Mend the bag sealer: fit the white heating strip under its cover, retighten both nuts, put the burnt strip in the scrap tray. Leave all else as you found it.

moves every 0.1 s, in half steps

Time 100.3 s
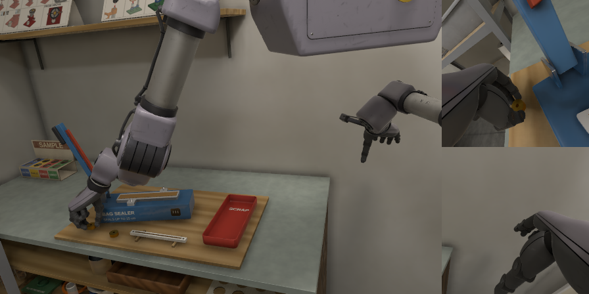C520 R608602490501594534568474569096t515488623i526605624m505606625r484606622l460602603e624552381 L388634464501600500600499501019t515471624i522436625m505437625r488457555l472460551e457556401

L500526500501500502500
L500518500
L502512499
hold
hold
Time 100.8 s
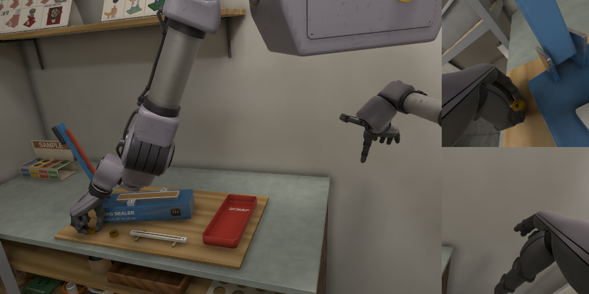C520 R608602490501594534568474569096t515488623i526605624m505606625r484606622l460602603e623552381 L388637464500600500600500501019t515471624i522436625m505437625r488457555l472460551e458556404

hold
L500500500t501493498i500504499m500504498
Lt500501500i500501500m500501500
L501498502i500499500m500499500
L501496502
L500490500t500500499i500499500m500499500
L500482500t500501500i500499500m500499500
L504470502t500505500i501494500m500494500r500500501
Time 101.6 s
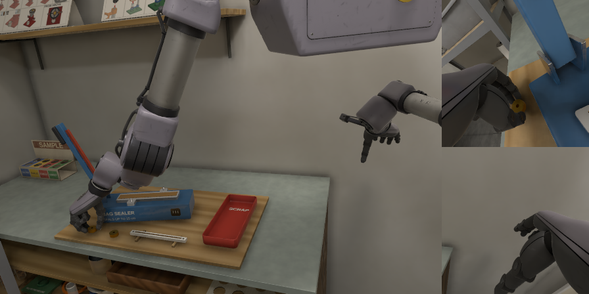C520 R608602490501594534568474569096t515488623i526605624m505606625r484606622l460602603e624552381 L388635465500600500600500501024t515473624i522434625m505435625r488457555l472460551e458556403

L508460504m500494500r500502505l500501504
L511466505r500503506l501502505
L511476505r500502507l501502506
L508490504r500501506l500501505
Lt500500501r500500504
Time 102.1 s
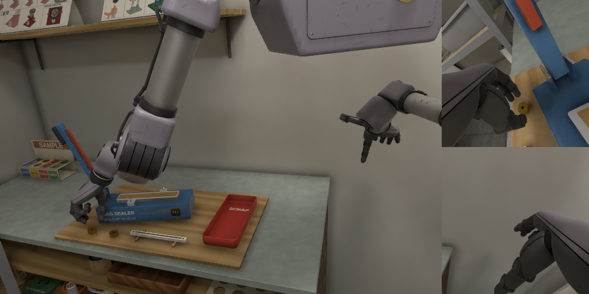C520 R608602491502594534568474569096t515488623i526605624m505606625r484606622l460602603e624552381 L390628466500600500600500501034t515478624i523429625m505429625r489460564l473463558e457556399

L500500500
Ll500500501
hold
Lt500504500i500495501m500504498
Lt500514501i501484502m500517487
Lt500526501i502474501m500526468
Lt501529498i503474498m500521459
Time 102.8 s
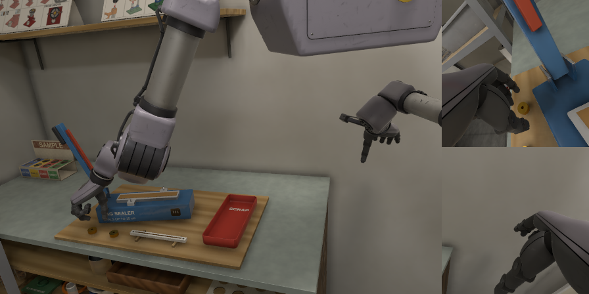C520 R608602490501594534568474569096t515488623i526605624m505606625r484606622l460602603e623552381 L390628466500600500600500501047t514492626i524412628m505448609r489460565l473463560e457556399

Lt501521497i502483497m500508469
Lm500500483
Lm500500492
hold
L500498500t500498501i500502501
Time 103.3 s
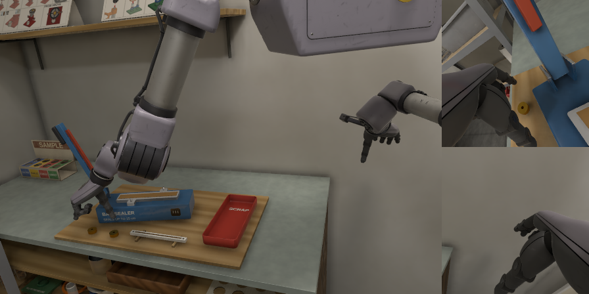C520 R608602490501594534568474569096t515488623i526605624m505606625r484606622l460602603e623552381 L390628466500600500600500501072t515512623i526395624m505456575r489460565l473463560e457556399

L500490500t500495501i500505501
L503476500500504500500t500492501i499508501
L512456503502516503500t500490501i499509500
L526442509506532505500t500489501i499510500
L548436515510558510500i499510496
